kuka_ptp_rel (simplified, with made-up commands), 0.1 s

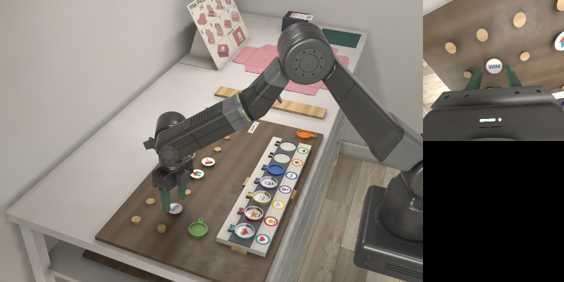R joints -22 56 66 0 58 38, 648 171 51, 0 0 -100, -27 -96 0, 51. Torso joints 447. Base. Camera 223 1006 886, 30 -77 -56, -93 -37 2

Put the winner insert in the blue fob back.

; hold
